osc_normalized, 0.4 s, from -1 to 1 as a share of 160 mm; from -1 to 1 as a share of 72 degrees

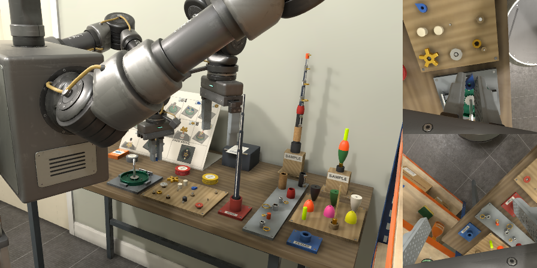R 356 -270 313, -1 0 -100, 26 97 0, 110. L 433 90 117, 0 0 -100, -100 5 -1, 13. Camera -195 -827 561, 64 71 -31, 75 -66 4

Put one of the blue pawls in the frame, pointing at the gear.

[0.000, 0.000, 0.000, 0.000, 0.000, 0.000, -1.00, -0.127, 0.556, -0.030, 0.001, 0.002, 0.217, 1.00]
